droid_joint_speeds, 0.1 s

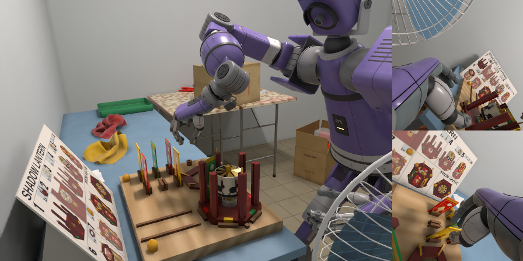R joints 144 17 -120 107 -109 90 -71, 530 -90 196, 3 -27 -96, 90 -41 14, 15, tips 15 31 124, 24 62 125, 7 62 125, -10 40 66. L joints -21 13 26 134 100 -28 18, 340 229 113, 56 -82 -7, -81 -57 11, 70, tips 15 -4 124, 21 -89 126, 4 -89 125, -12 -90 122. Torso joints 423. Base. Camera 777 644 486, -33 -89 -32, -93 37 -5

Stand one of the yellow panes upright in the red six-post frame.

[0.02, 0.19, -0.18, 0.11, -0.28, -0.31, -0.64, 0.84, 0.000, 0.000, 0.000, 0.000, 0.000, 0.000, 0.000, 0.000, 0.000, 0.000, 0.000, 0.000, 0.00, 0.00, 0.00, 0.00, 0.00, 0.00, 0.00, 0.27, 0.000, 0.000, 0.000, 0.000, 0.000, 0.000, 0.000, 0.000, 0.000, 0.000, 0.000, 0.000, 0.000, 0.000, 0.000, 0.00]
